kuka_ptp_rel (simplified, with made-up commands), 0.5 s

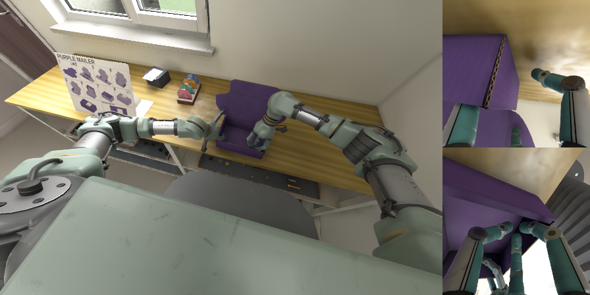R joints 67 19 -85 79 115 -98 -82, 486 -41 60, -21 17 -96, -96 15 24, 13, tips 0 -15 147, 12 8 146, -12 7 146. L joints 51 43 -84 110 42 -67 31, 532 151 37, 58 -22 -79, -24 88 -42, 98, tips 0 36 146, 18 -17 148, -95 -56 128. Torso joints 420. Base. Head 15 59. Camera 92 18 659, 49 13 -86, 26 -97 0

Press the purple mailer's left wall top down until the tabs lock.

R: PTP_REL {A1 2.88, A2 0.84, A3 -0.05, A4 1.94, A5 3.27, A6 -1.96, A7 2.13}
R: GRIP(13.1)
L: PTP_REL {A1 1.02, A2 -0.18, A3 0.30, A4 1.61, A5 1.72, A6 -2.42, A7 0.96}
L: GRIP(102.5)
L: SET_thumb({thumb_x 0.0, thumb_y 1.2, thumb_z 0.3})
L: SET_index({index_x 9.1, index_y 6.2, index_z -2.6})
L: SET_middle({middle_x -0.3, middle_y 2.3, middle_z 0.7})
